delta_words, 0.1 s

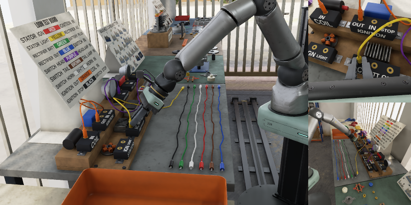R -97 469 964, -67 73 -14, -20 0 98, 10. Base. Camera 527, -2 39 92, 100 5 0

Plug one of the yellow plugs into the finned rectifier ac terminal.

R up 1 tipright 1 close 10 B500500500
